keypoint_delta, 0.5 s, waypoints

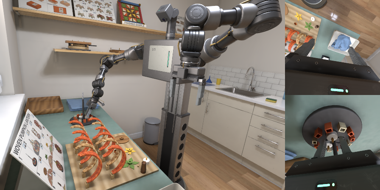R -434 547 1296, -37 90 -21, 46 -2 -89, 42. L 173 157 601, 0 100 0, 65 0 -76, 110. Base. Camera 598, 2 25 97, 100 -7 0

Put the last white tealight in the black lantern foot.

R554412462503504497541512507 L501500500500500500500500500 B500500500
